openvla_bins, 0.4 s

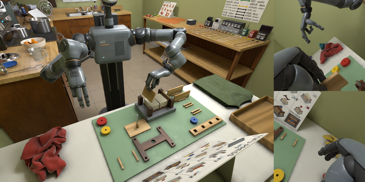R -242 24 664, 0 80 60, 31 57 -76, 96, tips 16 -12 122, 29 106 123, 6 107 124, -13 40 66. L 74 -16 815, -33 88 34, 80 7 60, 3, tips 17 -36 123, 24 -55 125, 6 -55 124, -13 -42 57. Camera 672, 0 -80 -60

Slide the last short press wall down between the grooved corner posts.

128 128 128 128 128 128 255 128 128 128 128 128 128 128 128 128 128 128 128 123 134 133 126 131 132 0 128 128 128 128 128 128 128 128 128 128 128 128
